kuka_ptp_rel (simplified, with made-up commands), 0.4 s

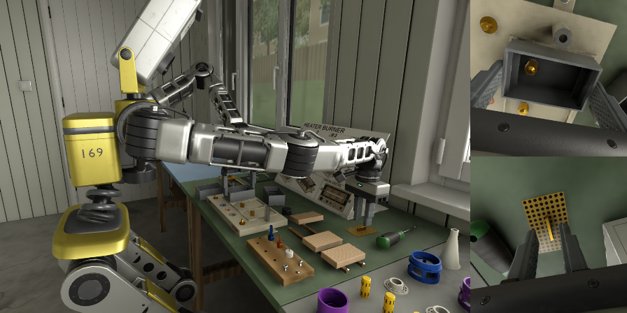R joints 80 21 -78 36 78 -87 17, 612 -261 38, -1 0 -100, 4 100 0, 26. L joints 122 12 -136 113 -68 45 170, 368 64 55, 0 0 -100, 100 3 0, 96. Torso joints 301. Base. Camera -6 -779 398, 38 89 -23, 92 -39 -1

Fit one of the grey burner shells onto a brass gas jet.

R: PTP_REL {A1 0.00, A2 0.06, A3 0.01, A4 0.11, A5 0.00, A6 -0.02, A7 0.05}
L: PTP_REL {A1 -0.01, A2 -0.22, A3 0.14, A4 -0.22, A5 0.31, A6 0.49, A7 -0.13}
L: GRIP(110.0)
